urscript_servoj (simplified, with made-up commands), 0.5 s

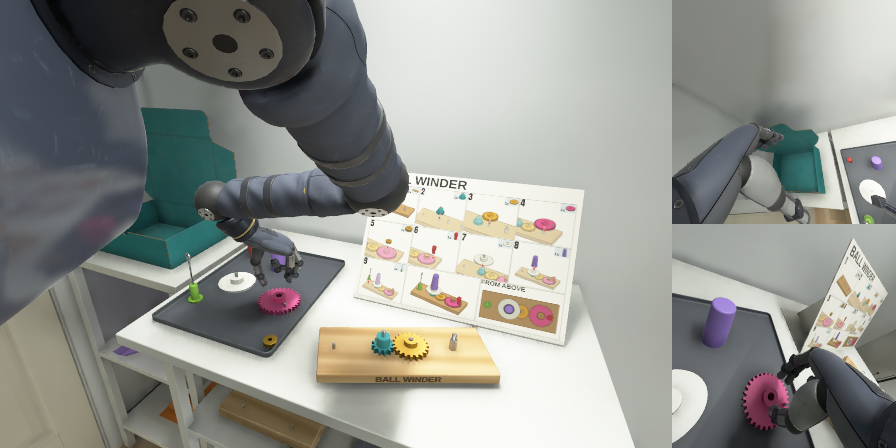R joints 50 24 -84 89 26 -105 132, 496 -160 68, 0 0 -100, 40 -91 0, 38, tips 15 20 124, 24 73 126, 6 73 125, -10 40 66, -22 39 59. L joints 104 17 -72 80 67 -97 59, 609 32 550, 0 0 -100, -100 0 0, 96, tips 15 12 123, 21 -106 124, 4 -106 125, -13 -107 122, -28 -104 102. Torso joints 831. Camera -181 -282 476, 92 -1 -39, -1 -100 0
right: servoj([0.8707, 0.4228, -1.4705, 1.5620, 0.4619, -1.8262, 2.3083])
right: rq_move(155)
right: set_thumb([0.015, 0.020, 0.124])
right: set_index([0.024, 0.073, 0.126])
right: set_middle([0.006, 0.073, 0.125])
right: set_ring([-0.010, 0.040, 0.066])
right: set_little([-0.022, 0.039, 0.059])
left: servoj([1.8201, 0.2905, -1.2563, 1.3988, 1.1616, -1.6854, 1.0244])
left: rq_move(0)
left: set_thumb([0.015, 0.012, 0.123])
left: set_index([0.021, -0.106, 0.124])
left: set_middle([0.004, -0.106, 0.125])
left: set_ring([-0.013, -0.107, 0.122])
left: set_little([-0.028, -0.104, 0.102])
set_torso([0.831])

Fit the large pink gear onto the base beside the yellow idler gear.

right: servoj([0.8468, 0.4281, -1.4836, 1.5436, 0.4330, -1.7767, 2.3069])
right: rq_move(154)
right: set_thumb([0.015, 0.021, 0.124])
right: set_little([-0.021, 0.040, 0.059])
